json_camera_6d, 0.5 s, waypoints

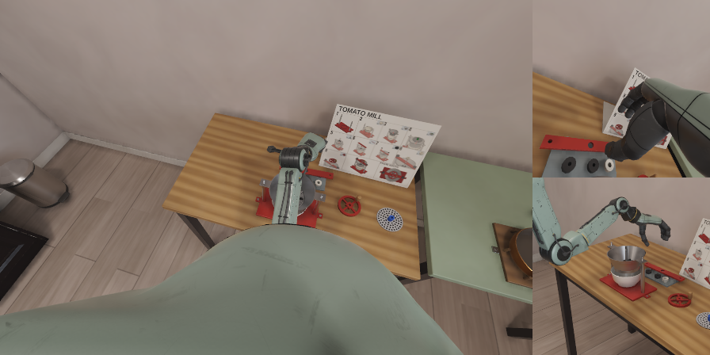R 166 -94 924, 14 30 94, 56 -81 17, 65, tips 20 12 149, 27 97 150, 5 96 150, -16 97 145. Camera 941, 0 -52 -85
{"arm": {"position": [0.166, -0.094, 0.924], "rotation": [-0.814, -0.509, 0.280, 0.564, -0.808, 0.171], "gripper": 0.065, "thumb": [0.020, 0.012, 0.149], "index": [0.027, 0.097, 0.150], "middle": [0.005, 0.096, 0.150], "ring": [-0.016, 0.097, 0.145]}}

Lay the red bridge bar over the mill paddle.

{"arm": {"position": [0.182, -0.077, 1.017], "rotation": [-0.948, -0.268, 0.172, 0.316, -0.850, 0.421], "gripper": 0.054, "thumb": [0.020, 0.019, 0.149], "index": [0.027, 0.093, 0.150], "middle": [0.005, 0.094, 0.150], "ring": [-0.016, 0.095, 0.145]}}
